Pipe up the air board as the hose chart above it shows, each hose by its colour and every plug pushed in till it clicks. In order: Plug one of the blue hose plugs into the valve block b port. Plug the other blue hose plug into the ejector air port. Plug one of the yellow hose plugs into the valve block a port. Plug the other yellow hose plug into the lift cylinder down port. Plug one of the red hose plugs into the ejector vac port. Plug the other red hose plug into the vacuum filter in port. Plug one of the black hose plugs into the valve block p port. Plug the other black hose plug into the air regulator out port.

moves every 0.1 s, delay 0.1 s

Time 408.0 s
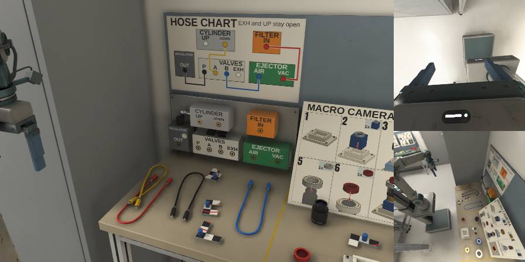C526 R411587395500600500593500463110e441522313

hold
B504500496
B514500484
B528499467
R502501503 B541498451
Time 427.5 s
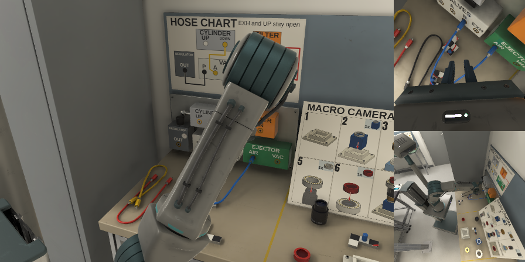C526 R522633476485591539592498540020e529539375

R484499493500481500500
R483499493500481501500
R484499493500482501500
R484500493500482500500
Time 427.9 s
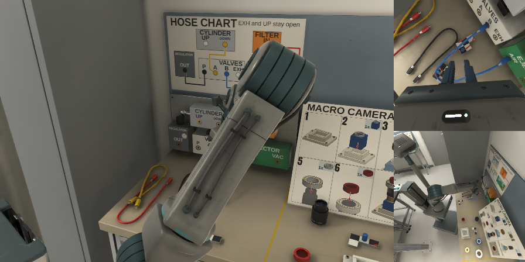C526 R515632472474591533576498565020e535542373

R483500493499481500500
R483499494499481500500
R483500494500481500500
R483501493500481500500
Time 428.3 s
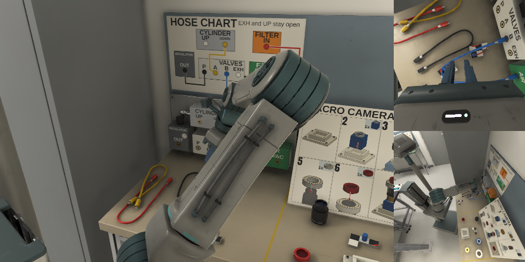C526 R508632469466591524555498583020e539546375

R483500493500481500500
R483500494500481500500
R483500495500481500500
R483501495499481501500
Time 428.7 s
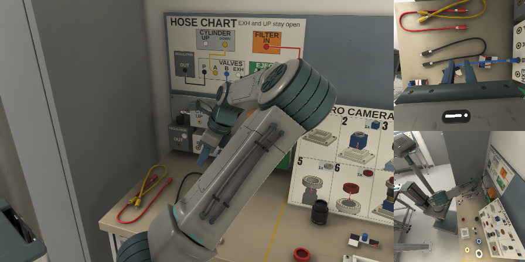C526 R500632466461591514529498596020e543550378

R483501495499482501500
R483502495500482500500
R482501495500481500500
R482501495499481501500
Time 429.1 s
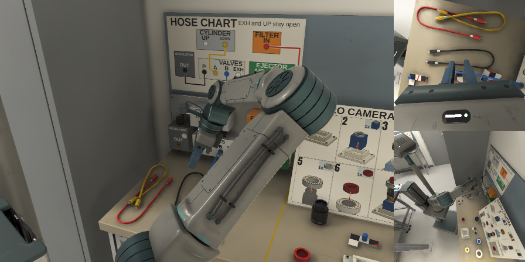C526 R493633463458591502502499600020e544554384

R483501495499481501500
R483501494500481500500e502512516
R483501495500481500500
R483502495500482500500
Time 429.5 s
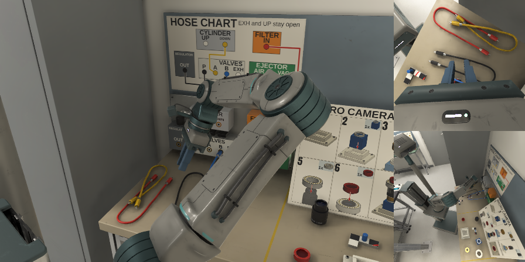C526 R485633461459591489473499596020e545559391

R482502495499482500500
R482502495499481500500
R483502495499481500500
R483502495500481500500
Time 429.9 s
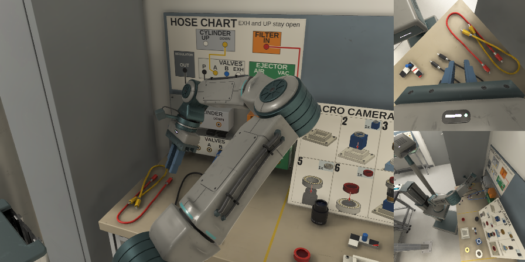C526 R478634459464591477447500585020e542563399

R483502495500481500500
R483502495499481501500
R483503495499482501500
R484504495500482500500
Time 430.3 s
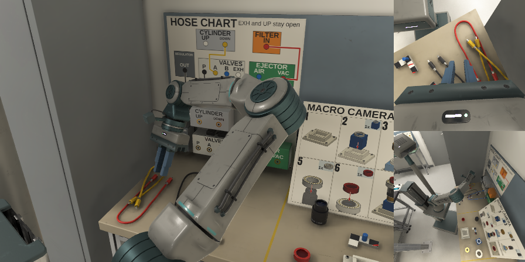C526 R471635456471590467425500566020e538566407

R484504494500481500500
R484504494500481500500
R484505495500481500500
R484506495500481500500
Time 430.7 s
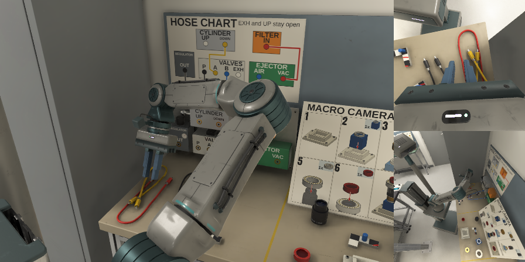C526 R464637453482590461410500543020e533569415

R484509495500481500500
R485510495500482500500e488512519
R487513496500484500500
R489517496500486501500
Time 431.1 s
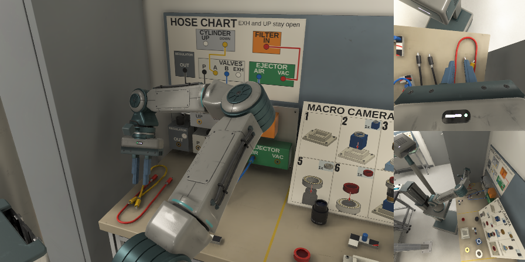C526 R457641451493590457401500516020e527573422

R493519497499491500500
R497517499
R499510500
hold
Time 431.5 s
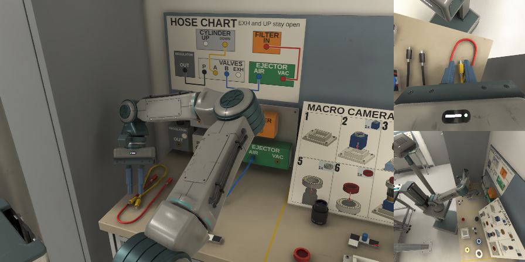C526 R455648450498590456400501505020e525577426

hold
hold
R500508499504501500500
R500516498508502500500
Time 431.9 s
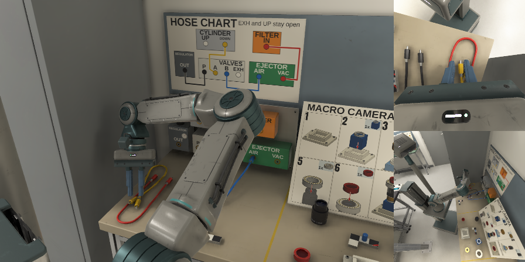C526 R454650450498591458400500506020e525577425

R500518499506502500500
R500517500503501500500
R500514500
R501509500
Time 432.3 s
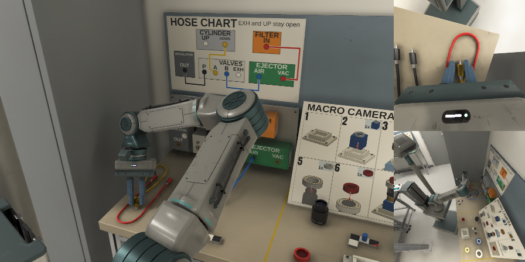C526 R454657450497593463400500508020e527578425

R504505500
R508502499
R510500498
R508499499
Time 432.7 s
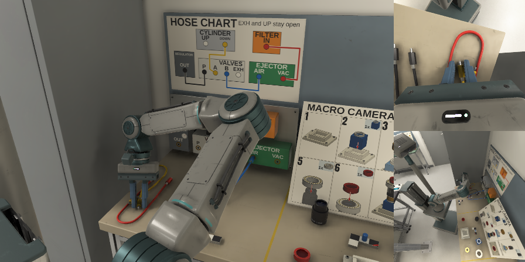C526 R457658449497593463400500508020e529578424

R503500504
R500500508
R499500510
R500499509
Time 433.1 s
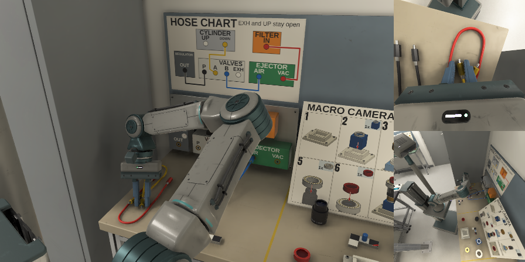C526 R458658452497593463400500508020e528579425

R500500505
hold
R500500500
hold
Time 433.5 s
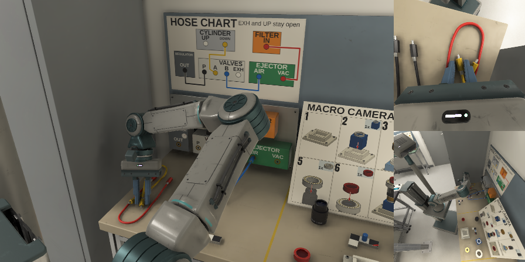C526 R458658454497593463400500508020e527579425

hold
R500499501498498500500
R500499501496495501500
R499500501496494501500
R499501501498495500500
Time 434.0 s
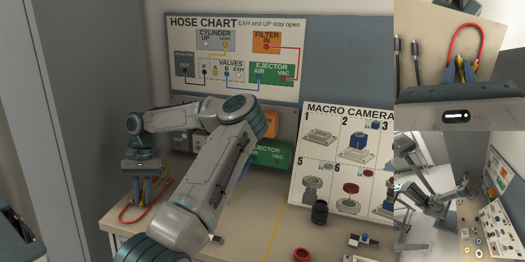C526 R458658454498592460400499503020e526581427

hold
hold
R501499500500500500480
hold
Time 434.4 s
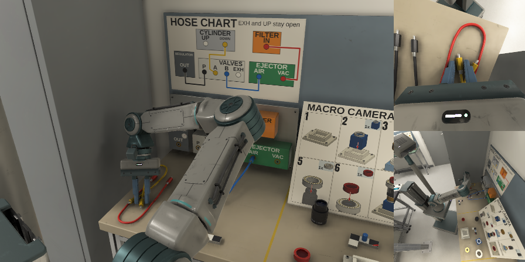C526 R457658454500591459400500500020e525581428

hold
R500500500
hold
hold
R500489500
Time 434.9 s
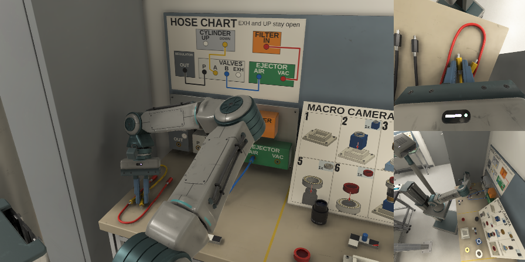C526 R458658454500591459400500500013e525581428

R500476500e499491496
R499463500500501500500e500486492
R499455500500502501500
R499451501500503501500
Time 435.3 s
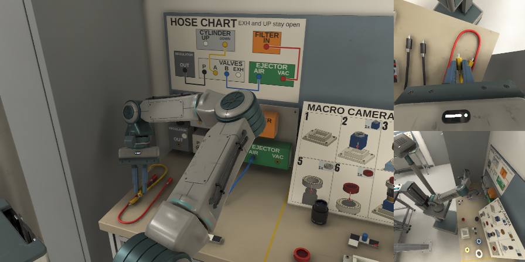C526 R457644455499591459400499501013e525575424

R499450502500505502500
R498450503501507503500
R497450504501508503500
R496450504501509503500e498483488
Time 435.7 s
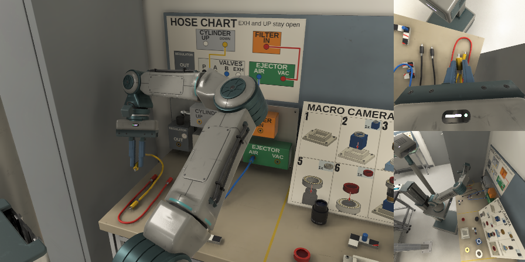C526 R456622456491592461401495511013e524565418

R497451505502510504500
R498450505503511504500
R496450505503512504500
R495450506503512504500
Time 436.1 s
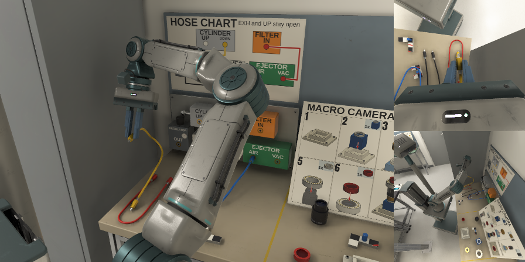C526 R455600458480592467404489527013e523557412

R496451506503512504500
R496451506503512504500
R496450506503512503500
R497450506504513503500e488486491
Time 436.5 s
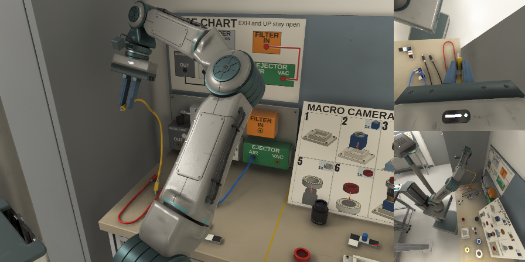C526 R453578461469592475412482543013e519550407

R497451507504515503500
R500456507503516503500
R502461508502518502500
R505468509502519501500
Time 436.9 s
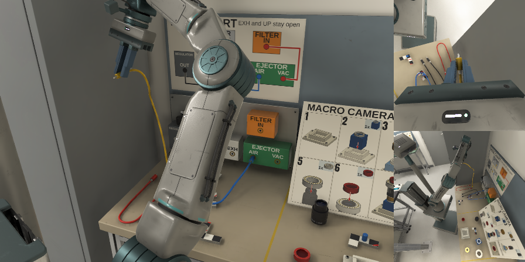C526 R453559464461591488426476562013e514544402

R507475509501519500500
R508481509500519500500
R509485509500519500500
R510488508500519500500
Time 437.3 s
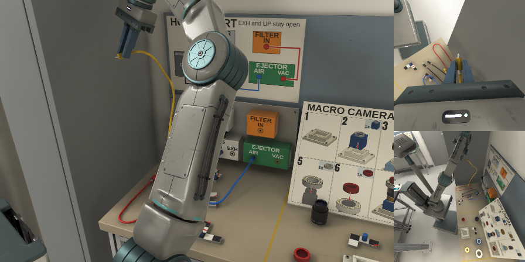C526 R456550469459591500446476581013e510540399

R510491508499519500500
R511494508499519499500
R511496509499519499500
R512498508498519500500
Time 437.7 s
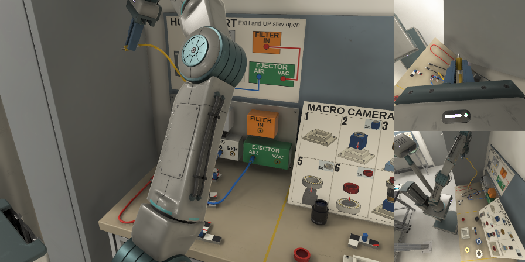C526 R461547472461592510472477593013e509537395

R512499509498519501500
R513500509498519500500
R512499508498519500500e500497495
R512499508499519501500e500497495
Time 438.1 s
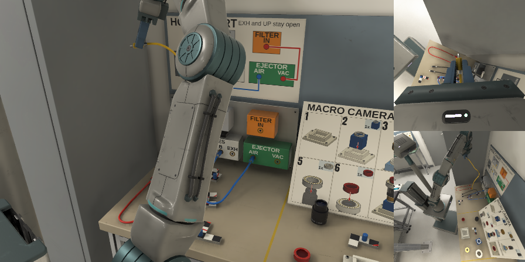C526 R466547476465592518500480598013e508536392

R513500508499519501500e499497495
R512499508498519501500e497497496
R512499508498519501500
R512500509499519501500
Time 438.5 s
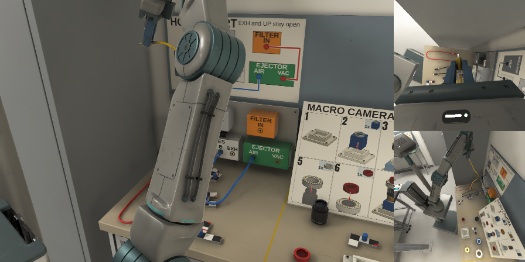C526 R471547480469592525528483595013e508535391

R512499508499519501500
R512499508499519501500
R512499508499519502500
R512500508499519502500
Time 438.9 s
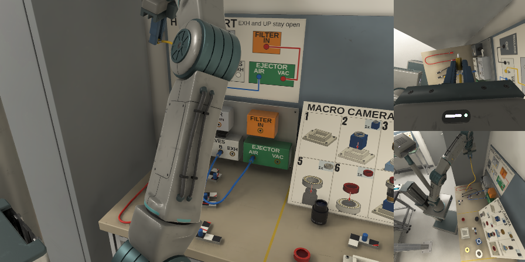C526 R476546484476592532554486583013e506533389

R512500508499519502500
R512499509499519502500
R513499508499519501500
R513500508500519501500
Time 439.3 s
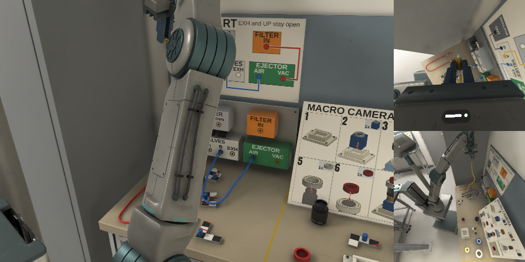C526 R481546488483592536576489564013e504533390

R512499508500519502500
R512499508500519502500
R512500509500519502500
R512500508500519502500
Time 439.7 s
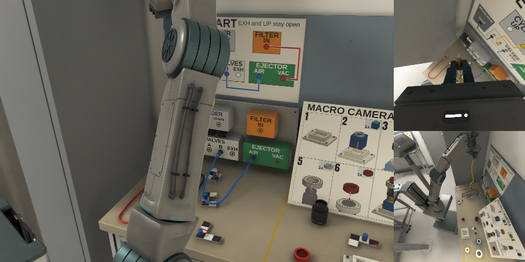C526 R486546492491591540591492540013e502533391

R512499508500519502500
R512500508500519502500
R513502508501519502500
R513504508501519502500
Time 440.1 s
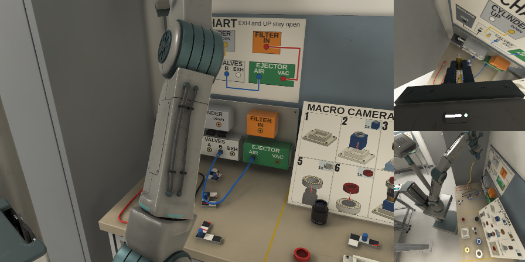C526 R492547496500591541599495512013e500534394

R512506508501519502500
R512511508501519502500
R512516508501519501500
R513524507501519501500e503500499
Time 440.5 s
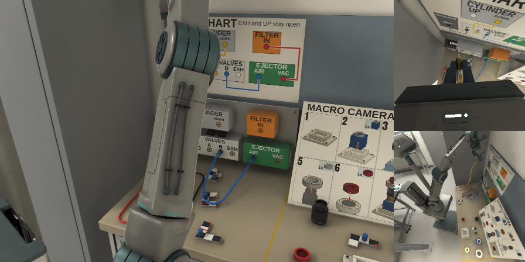C526 R497551500509591541599497483013e498535396

R512534507501517501500e505499495
R510542505501513501500e504497491
R506546502501509501500e503496490
R503549500501505500500
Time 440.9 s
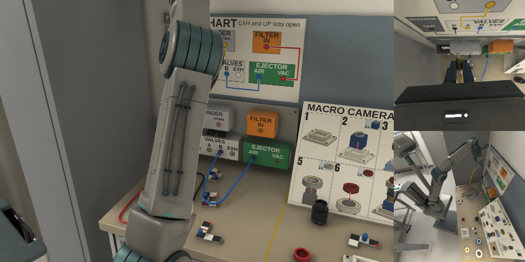C526 R501569502517590540593499463013e500534393

R502550499501502500500
R502550499500501500500
R502549498500501500500
R501549498
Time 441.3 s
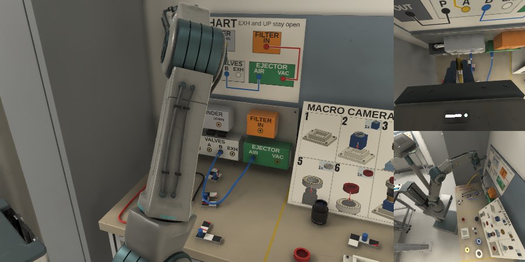C526 R502591502518590540592499461013e501533391

R502549497500501500500
R502549497500501500500
R502550497e507506507
R502550496500501500500
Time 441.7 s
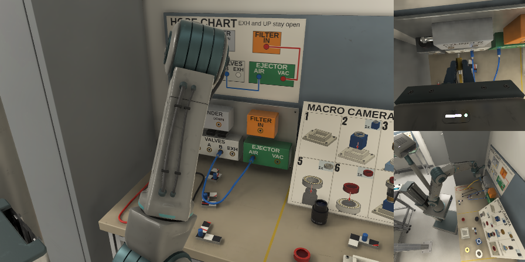C526 R502612500518590540592499460013e503535393

R502549496
R501549496
R503549497501501500500
R505545500
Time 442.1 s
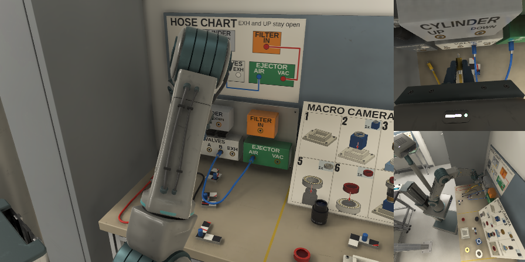C526 R503634499519590540591500459013e504538399

R505539503
R506527507
R506515510
R504505507
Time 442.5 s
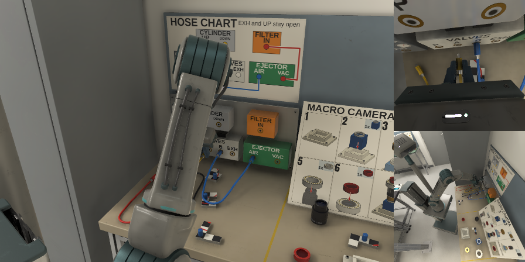C526 R506647502519589541591500458013e505543406

hold
hold
hold
hold
R501499502
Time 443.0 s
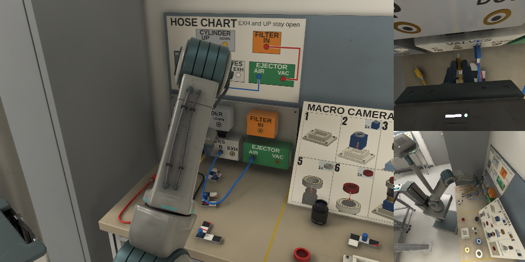C526 R506647502519589541591500458013e505544407

R501499504
R502499505499499500500
R502499505e508505503
R503500505
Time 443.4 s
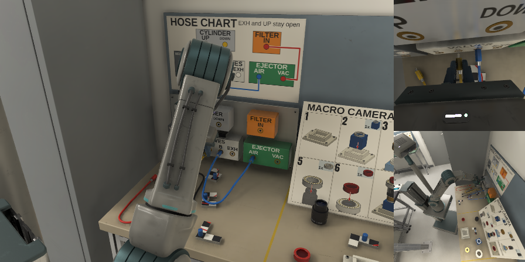C526 R507646504519590540591499459013e507545408

R503500505
R502500505
R503499506
R503499507
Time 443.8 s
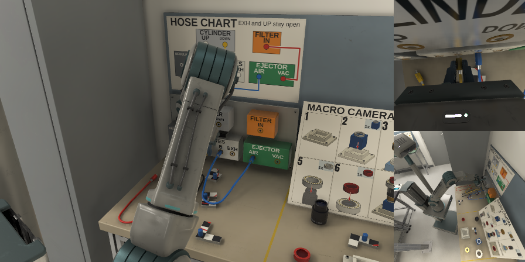C526 R507647506518590539591499459013e508547409

R504499508
R505499510502500500500
R505499511
hold
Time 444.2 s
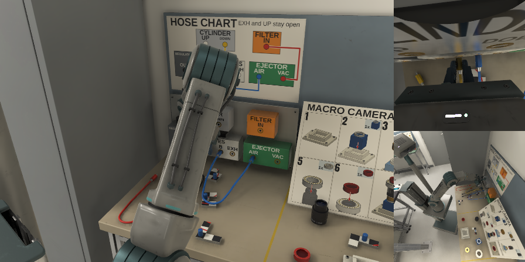C526 R508647507518591539591500459013e509548410

hold
hold
R502499504
R501499502502500499513
R500499501
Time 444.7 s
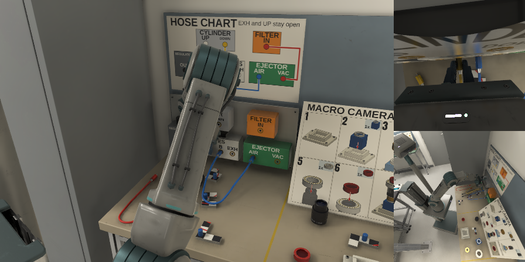C526 R508646508518590539591500459026e509548410

hold
hold
R500498500
R499491496499500501500
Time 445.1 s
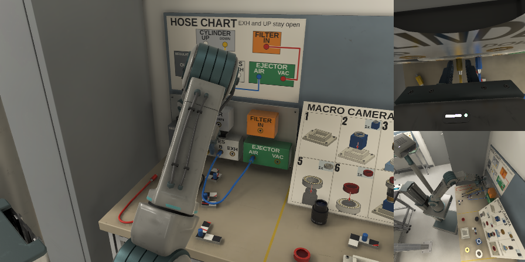C526 R508646508519590540591499459026e508547410

R495483493498499501500
R487480493499496500500
R477485496499492500503
R468498504499488500500
